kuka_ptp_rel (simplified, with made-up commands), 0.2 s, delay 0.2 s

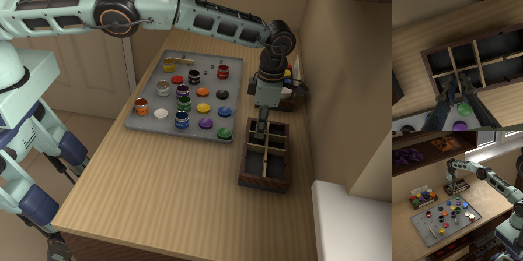R joints 0 75 19 32 -19 73 16, 739 52 56, 3 -1 -100, -10 -99 1, 13. Torso joints 401. Base. Camera 613 -589 637, -7 72 -69, 99 12 3

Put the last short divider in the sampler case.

PTP_REL {A1 0.01, A2 -2.31, A3 0.03, A4 0.89, A5 0.32, A6 1.41, A7 0.17}
GRIP(16.0)
